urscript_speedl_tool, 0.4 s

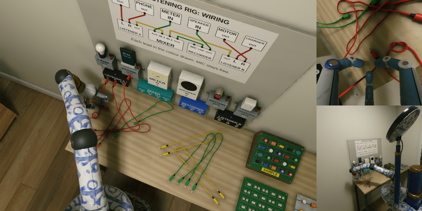R -267 1227 520, 50 86 -7, -85 51 16, 27, tips 0 -22 133, 19 11 133, -18 11 133. Base. Camera 1282, 1 93 38, 100 -1 0

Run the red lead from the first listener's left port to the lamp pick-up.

speedl(in_tool([-0.005, 0.020, 0.033, -0.13, 0.23, 0.38]), a=5)
rq_move(207)
set_thumb([0.000, 0.000, 0.000])
set_index([0.000, 0.000, 0.000])
set_middle([0.000, 0.000, 0.000])
set_base([0.000, 0.000, 0.000])
